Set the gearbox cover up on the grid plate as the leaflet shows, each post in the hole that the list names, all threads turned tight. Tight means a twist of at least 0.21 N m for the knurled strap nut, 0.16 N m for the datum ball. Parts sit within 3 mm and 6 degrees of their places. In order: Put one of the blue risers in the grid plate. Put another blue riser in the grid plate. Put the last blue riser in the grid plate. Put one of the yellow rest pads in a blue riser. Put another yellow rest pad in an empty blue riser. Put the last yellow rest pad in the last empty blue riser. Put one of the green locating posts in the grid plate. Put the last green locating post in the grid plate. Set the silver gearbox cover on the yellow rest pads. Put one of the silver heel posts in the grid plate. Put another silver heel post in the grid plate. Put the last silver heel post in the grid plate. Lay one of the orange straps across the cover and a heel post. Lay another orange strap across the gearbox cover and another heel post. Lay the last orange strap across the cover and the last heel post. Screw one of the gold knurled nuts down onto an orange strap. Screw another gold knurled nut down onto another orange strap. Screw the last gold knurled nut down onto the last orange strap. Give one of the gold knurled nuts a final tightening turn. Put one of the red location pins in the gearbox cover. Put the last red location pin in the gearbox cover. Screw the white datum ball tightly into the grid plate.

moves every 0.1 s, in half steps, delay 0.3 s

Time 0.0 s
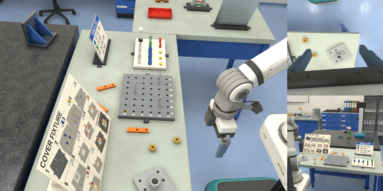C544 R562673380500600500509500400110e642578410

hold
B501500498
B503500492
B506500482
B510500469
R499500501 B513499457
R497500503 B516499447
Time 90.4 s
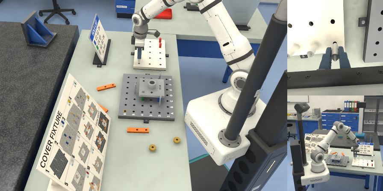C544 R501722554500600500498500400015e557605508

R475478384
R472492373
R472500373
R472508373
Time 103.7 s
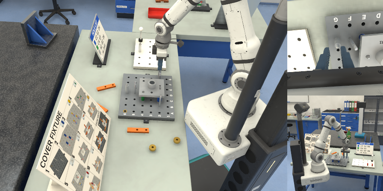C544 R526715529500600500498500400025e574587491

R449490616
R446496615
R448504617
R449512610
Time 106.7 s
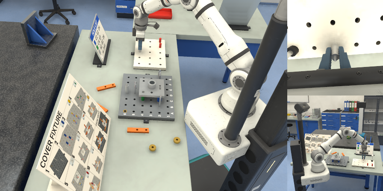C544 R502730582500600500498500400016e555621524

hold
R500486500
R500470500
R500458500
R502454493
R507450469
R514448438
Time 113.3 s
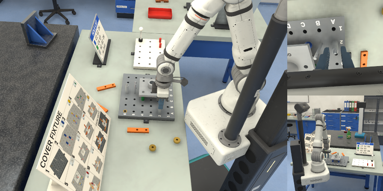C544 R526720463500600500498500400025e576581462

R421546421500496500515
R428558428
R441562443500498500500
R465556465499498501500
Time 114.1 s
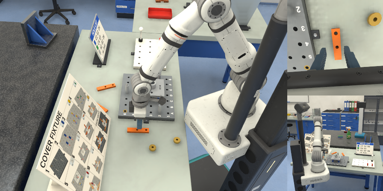C544 R504731440501600500501500400040e553594450

hold
R500500500
hold
R501502501
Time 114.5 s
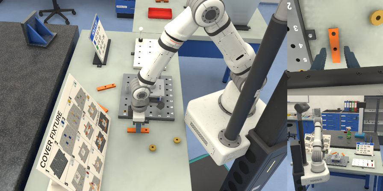C544 R503735439500600500501500400040e550597449

R501516501
R500528500
R500526500
R500516500
R501508501
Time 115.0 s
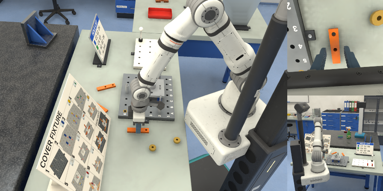C544 R503736439500600500501500400040e549598449

hold
hold
R500498500500500500471
hold
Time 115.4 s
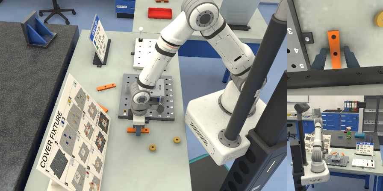C544 R503740439500600500501500400040e546600448

hold
hold
hold
hold
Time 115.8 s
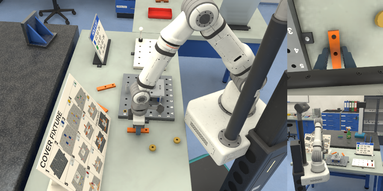C544 R503740439500600500501500400022e546600449

hold
R500500500
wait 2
R501480501500502500500
R508456509500512500500
R524432532500544500500
R540420555500576500500
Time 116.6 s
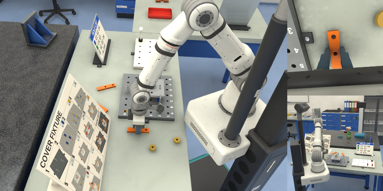C544 R503740439500600500501500400022e547599449

R551420570500596500500
R555430574501602499500
R554440576501604499500
R554450576500604500500
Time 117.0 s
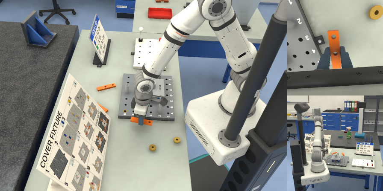C544 R508728446500600500471500404022e558591454

R553462571500598500500
R547474563501588499500
R532496546501566499500
R520514530500542500500
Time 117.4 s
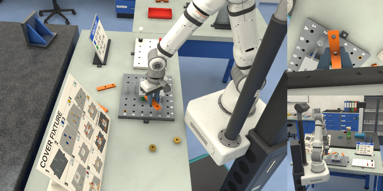C544 R521713463499600500409499460022e579580463

R509518513500520500500
R504514504
R500508500
R500502500500500500500
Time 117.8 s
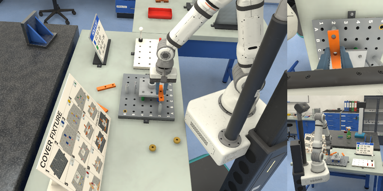C544 R527713472499600500400499499022e582579465

hold
hold
R499500499
R499502499
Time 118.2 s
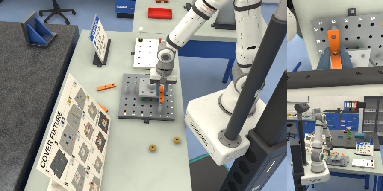C544 R527715472500600500400500502022e581580466

R500506500
R500508500
R500510500
R500512500
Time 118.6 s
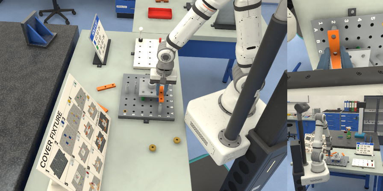C544 R527715472500600500400500502022e580580466

R500512500
R500510500
R501510499
R501512499
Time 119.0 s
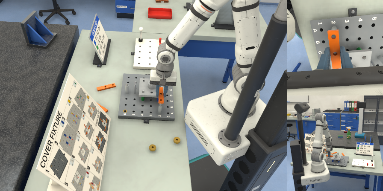C544 R527717472500600500400500502022e577581466

R500512500
R500510500
R501510501
R500510500
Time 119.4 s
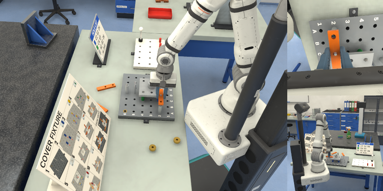C544 R527720472500600500400500502022e576582466

R500510500
hold
hold
R500502500500500500510
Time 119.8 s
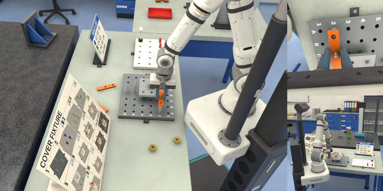C544 R527722472500600500400500502022e573583467

hold
hold
hold
hold
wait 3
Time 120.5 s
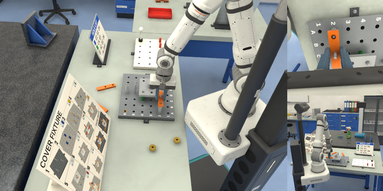C544 R527723472500600500400500502027e572583467

R500492500
R500474500
R492458500500496500500
R469454502500488500500
R436464502500478500500
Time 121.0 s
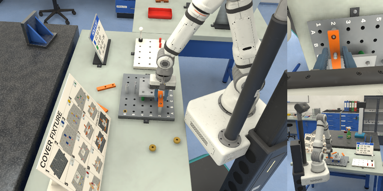C544 R527722472500600500400500502032e573583466

R401482502501464499500
R377500503501456499508
R367516504500452500500
R370524504499452501500
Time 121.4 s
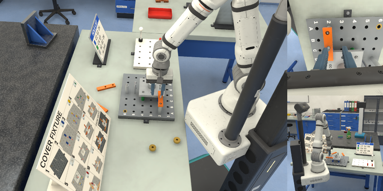C544 R518713472499600500400499490032e573582466

R371530502499452501500
R371534502500452500500
R372542504500452500500
R378546504500456503500
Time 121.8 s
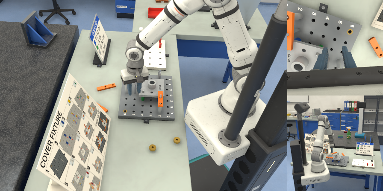C544 R490716473500600500410500457032e553594467

R391548503500460503500
R412548502501468501500
R443544501500480500500
R470536500499490501500
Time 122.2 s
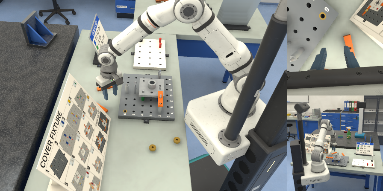C544 R467724474501600500427500432040e538607468

R490522501500496503500
R499512501
hold
R500502500
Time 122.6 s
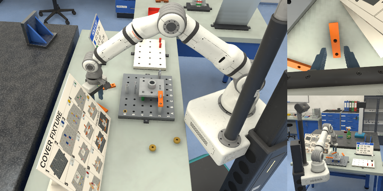C544 R453734474501600500440500420040e527621469

hold
hold
R500514500
R499528499
R499530499
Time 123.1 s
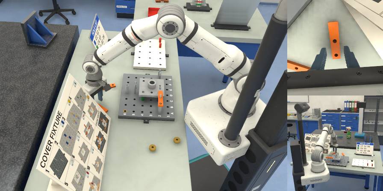C544 R453735474500600500440500420040e527621469

R501518499
R503508500
R500502500
hold
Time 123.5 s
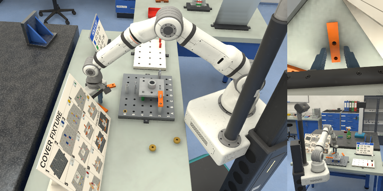C544 R453739474500600500440500420040e526623469

R500498500500498500472
hold
R500500500500500500500
hold
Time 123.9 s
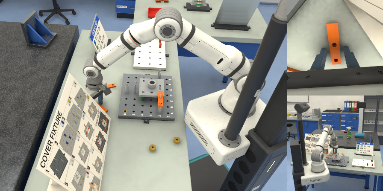C544 R453740474500600500440500420040e525624469

R500500500
hold
hold
hold
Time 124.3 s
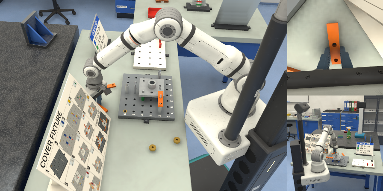C544 R453740474500600500440500420021e525624469

R501482501
R508462503500496500500
R531438515500486500500
R558424528500476500500
R581418540500466500500
R592424546499460499500
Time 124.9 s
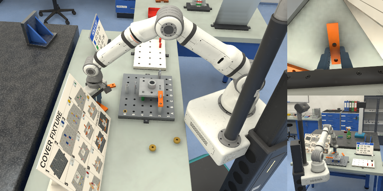C544 R454735475500600500442500418021e529618469

R597434549500458497500
R600442549500456497500
R596454545501458499500
R585470541501462499500
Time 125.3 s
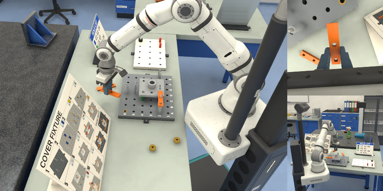C544 R471719483499600499465499406021e546600473

R560496529501474499500
R533514518499484499500
R512518508
R504514502
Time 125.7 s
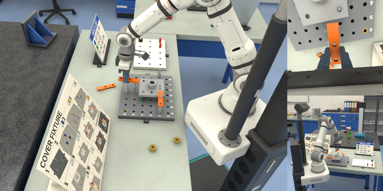C544 R489711492499600500491500400021e557592475

hold
hold
hold
R500502500
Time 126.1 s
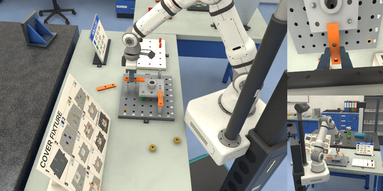C544 R493714494500600499498499400021e558591476

R500506500
R500510500
R500512500
R500512500
R500510500
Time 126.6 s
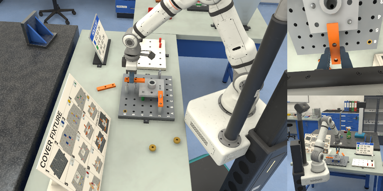C544 R493715494500600500498500400021e558592477

R500510500
R500512500
R500512500
R500510500
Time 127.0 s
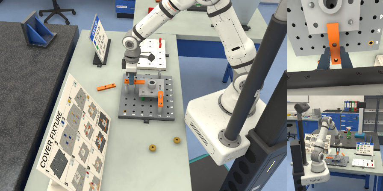C544 R493717494500600500498500400021e556593477

R501510499
R501510499
R500510500
R500510500
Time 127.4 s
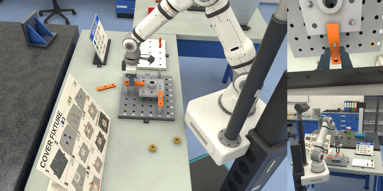C544 R493720494500600500498500400021e555594477

R500508500
hold
hold
R500502500500500500510
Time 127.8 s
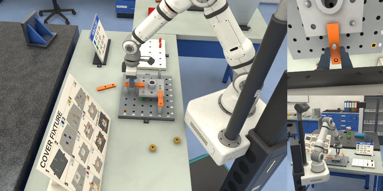C544 R493722494500600500498500400021e553595478

hold
hold
hold
hold
hold
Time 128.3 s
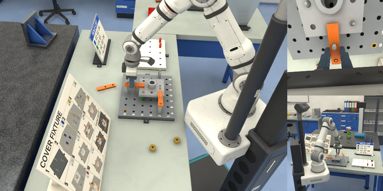C544 R493722494500600500498500400022e553595478

R499492501
R496474501500498500500
R481462506500492500500
R451468518500482500500
R418490532500470500500
